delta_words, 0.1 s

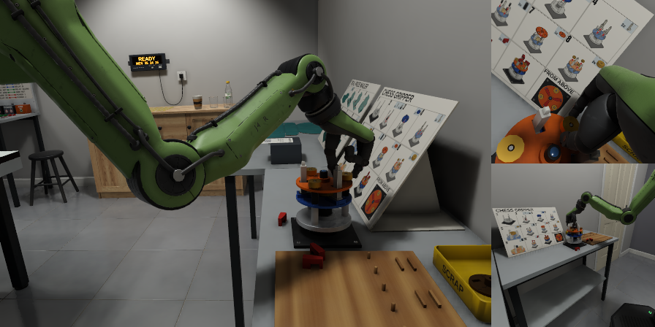R 190 218 662, -2 99 10, 99 0 16, 11, tips 15 28 124, 15 65 126, 6 44 67, -10 40 60. Base. Camera 352, -1 27 96, 100 5 0

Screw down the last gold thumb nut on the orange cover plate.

R right 0 open 4t500496500i500504500m500500505r500500504 B500500500
